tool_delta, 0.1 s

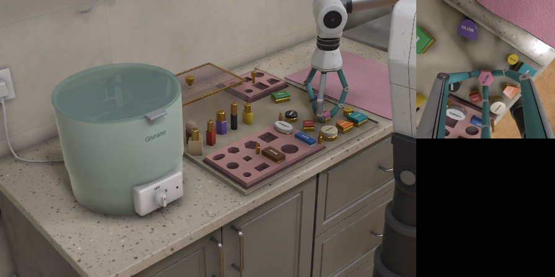R 291 851 1539, 0 100 0, 64 0 -77, 32, tips 0 -22 199, 19 12 199, -19 11 199. Base. Camera 879, -2 51 86, 100 4 0

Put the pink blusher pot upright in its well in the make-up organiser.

R500500493500500500486t500510497i487492495m514492496 B500500500
